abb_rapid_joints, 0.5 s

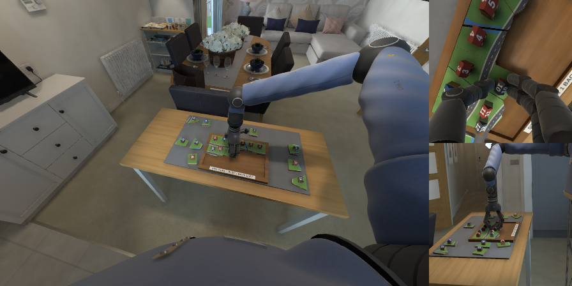R joints 96 30 -117 112 -67 -3 -20, 659 -119 52, -2 -1 -100, -99 -17 2, 24, tips 0 -24 177, 15 22 178, -15 24 178. Torso joints 769. Base. Camera 134 -7 760, 63 -1 -77, -2 -100 0
MoveAbsJ [95.7,30.5,-116.6,112.0,-67.2,-3.3,-20.0], vmax, fine, tool0;
g_MoveTo 24.4;
Set_thumb [0.0,-23.5,177.0];
Set_index [15.2,22.5,177.6];
Set_middle [-15.2,24.2,178.4];
Set_torso [769.1];
Set_base [0.0,0.0,0.0];

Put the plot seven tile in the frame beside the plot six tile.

MoveAbsJ [97.4,31.9,-115.2,111.8,-69.0,-0.9,-9.8], vmax, fine, tool0;
g_MoveTo 33.7;
Set_thumb [0.0,-28.8,176.9];
Set_index [15.2,27.3,178.5];
Set_middle [-15.2,27.4,178.3];
Set_torso [772.0];
